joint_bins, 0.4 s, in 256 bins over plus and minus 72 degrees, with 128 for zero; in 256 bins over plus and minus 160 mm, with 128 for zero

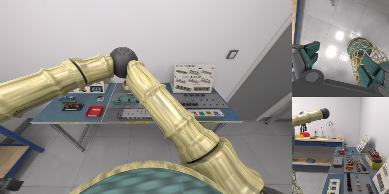R joints 108 -22 102 108 103 86 -43, 221 410 301, 1 9 -100, -8 -99 -9, 112. Torso joints 686. Head -10 42. Camera 133 -14 683, 73 -13 -67, -17 -99 0

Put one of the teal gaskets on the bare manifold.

126 132 122 129 113 113 139 255 128 128 128
